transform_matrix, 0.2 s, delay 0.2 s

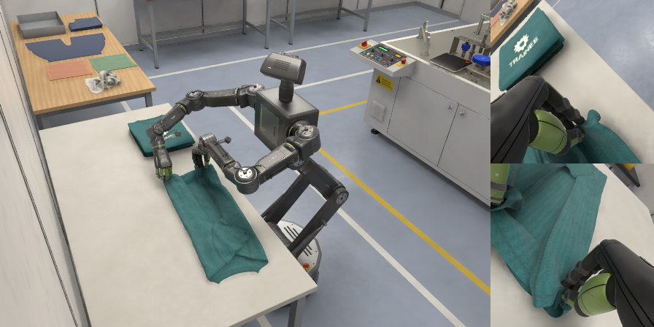R 542 -169 35, 0 3 -100, 7 100 3, 0, tips 14 37 124, 21 50 125, 5 50 126, -13 47 121, -28 49 109. L 364 -138 69, 0 1 -100, 7 100 1, 1, tips 15 -33 125, 22 -48 125, 3 -49 125, -13 -47 121, -28 -49 110. Base. Camera 988 1419 1274, -39 -72 -58, -89 46 2
right matrix: -0.998 0.070 0.004 0.542 0.071 0.997 0.027 -0.169 -0.002 0.027 -1.000 0.035; gripper: 0.000; thumb: 0.014 0.037 0.124; index: 0.021 0.050 0.125; middle: 0.005 0.050 0.126; ring: -0.013 0.047 0.121; little: -0.028 0.049 0.109
left matrix: -0.998 0.068 0.000 0.364 0.068 0.998 0.011 -0.138 0.001 0.011 -1.000 0.069; gripper: 0.001; thumb: 0.015 -0.033 0.125; index: 0.022 -0.048 0.125; middle: 0.003 -0.049 0.125; ring: -0.013 -0.047 0.121; little: -0.028 -0.049 0.110
base: 0.000 0.000 0.000

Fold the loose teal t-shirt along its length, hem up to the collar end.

right matrix: -0.997 0.071 0.006 0.533 0.072 0.993 0.091 -0.170 0.000 0.092 -0.996 0.028; thumb: 0.017 0.058 0.116; index: 0.020 0.036 0.119; middle: 0.005 0.042 0.122; ring: -0.013 0.048 0.122; little: -0.027 0.049 0.109
left matrix: -0.998 0.068 0.000 0.364 0.068 0.998 0.011 -0.139 0.000 0.011 -1.000 0.069; gripper: 0.000; thumb: 0.017 -0.053 0.118; index: 0.020 -0.038 0.121; middle: 0.004 -0.044 0.123
